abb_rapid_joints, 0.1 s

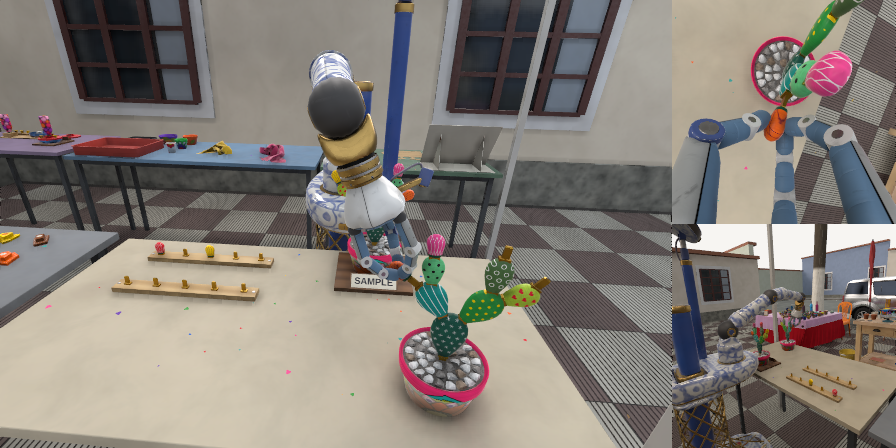R joints 2 55 18 47 9 75 11, 684 157 235, 3 40 -92, 100 -8 0, 9, tips 0 -23 146, 7 4 144, -6 4 144. Torso joints 582. Base. Camera 1125 120 506, -90 -12 -41, -14 99 2
MoveAbsJ [1.6,55.0,17.6,46.6,9.0,74.5,10.7], vmax, fine, tool0;
g_MoveTo 9.4;
Set_thumb [0.0,-23.2,145.9];
Set_index [6.9,4.1,144.3];
Set_middle [-5.5,4.1,144.4];
Set_torso [582.2];
Set_base [0.0,0.0,0.0];

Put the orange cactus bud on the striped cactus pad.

MoveAbsJ [2.1,55.2,18.0,47.4,9.6,73.7,10.2], vmax, fine, tool0;
g_MoveTo 10.3;
Set_thumb [0.0,4.9,129.9];
Set_index [-8.1,-15.9,128.3];
Set_middle [4.6,-15.9,132.4];
